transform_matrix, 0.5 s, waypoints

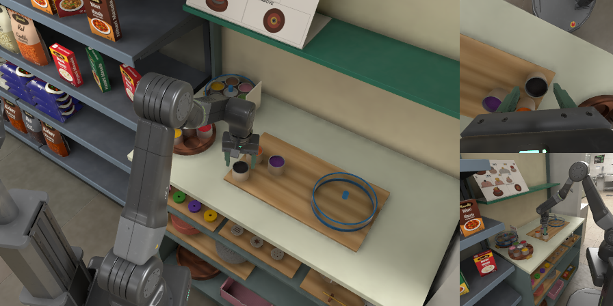R 275 467 82, 0 0 -100, -100 0 0, 70. Base. Camera 361 -458 1200, -8 65 -75, 99 12 0
matrix: -0.004 -1.000 0.005 0.275 -1.000 0.004 0.004 0.467 -0.004 -0.005 -1.000 0.082; gripper: 0.070
base: 0.000 0.000 0.000

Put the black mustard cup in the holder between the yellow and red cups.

matrix: -0.004 -1.000 -0.004 0.276 -1.000 0.004 0.002 0.465 -0.002 0.004 -1.000 0.048
